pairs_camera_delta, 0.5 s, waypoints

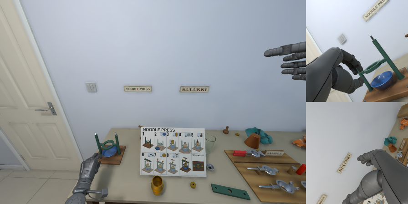R 305 -106 241, -43 -16 89, 90 -3 44, 96, tips 15 -12 123, 21 106 124, 4 106 125, -13 107 122, -28 104 102. L -318 347 604, -12 22 97, 9 97 -21, 12, tips 15 -33 124, 24 -60 125, 6 -60 125, -10 -40 66, -21 -39 60. Base. Camera 695, 0 -92 -40

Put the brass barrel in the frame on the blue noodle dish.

R: position x=+0 y=+0 z=+0 rotation rx=-0.1 ry=+0.0 rz=+0.0 | L: position x=+0 y=-8 z=-12 rotation rx=+0.1 ry=+0.0 rz=+0.1 grip=+2 thumb thumb_x=+0 thumb_y=+3 thumb_z=+1 index index_x=-1 index_y=-4 index_z=+1 middle middle_x=-1 middle_y=+1 middle_z=-1 ring ring_x=+0 ring_y=+0 ring_z=-1 little little_x=+0 little_y=+0 little_z=+0 | base forward=+0 left=+0 turn_left=+0.0
